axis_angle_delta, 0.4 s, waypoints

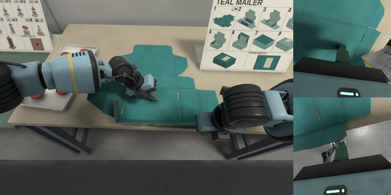R 338 -194 843, 9 1 -100, -5 -100 -1, 0. L 500 -34 795, -2 -58 -82, -4 -81 58, 0. Base. Camera 181 1 1295, 54 0 -84, 0 -100 0

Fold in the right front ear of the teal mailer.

right position: 0.0 -0.2 -2.9; rotation: -0.12 -0.99 0.05 3.9; gripper: 0.0
left position: -0.1 0.1 -1.5; rotation: 0.89 0.44 0.08 1.0; gripper: 0.0
base: 0.0 0.0 0.0
